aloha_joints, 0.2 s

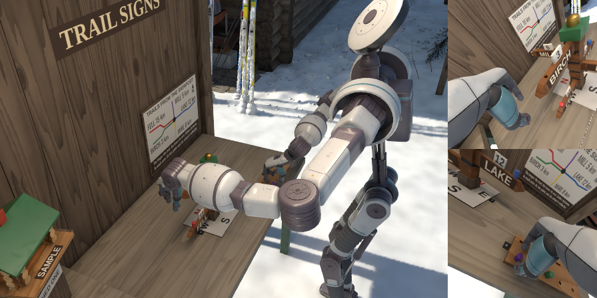R joints 47 37 -88 126 1 -90 89, 409 -9 53, 0 0 -100, 100 -1 0, 22, tips 22 29 153, 22 88 155, 9 54 93. L joints 48 81 -44 94 96 -49 -25, 628 562 287, 0 1 -100, -87 49 0, 22, tips 21 -29 153, 22 -88 155, 9 -55 92. Torso joints 552. Base. Camera -112 1559 1347, 38 -74 -56, -90 -43 -3
[0.832, 1.412, -0.767, 1.646, 1.678, -0.863, -0.435, 0.18, 0.021, -0.029, 0.153, 0.022, -0.088, 0.155, 0.009, -0.055, 0.092, 0.822, 0.642, -1.535, 2.202, 0.015, -1.570, 1.548, 0.18, 0.022, 0.029, 0.153, 0.022, 0.088, 0.155, 0.009, 0.054, 0.093, 0.552, 0.000, 0.000, 0.000]

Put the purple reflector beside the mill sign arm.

[0.832, 1.412, -0.767, 1.646, 1.679, -0.862, -0.435, 0.18, 0.022, -0.028, 0.153, 0.022, -0.087, 0.155, 0.009, -0.055, 0.092, 0.823, 0.642, -1.550, 2.187, 0.006, -1.554, 1.560, 0.18, 0.021, 0.028, 0.153, 0.023, 0.088, 0.155, 0.009, 0.054, 0.093, 0.552, 0.000, 0.000, 0.000]
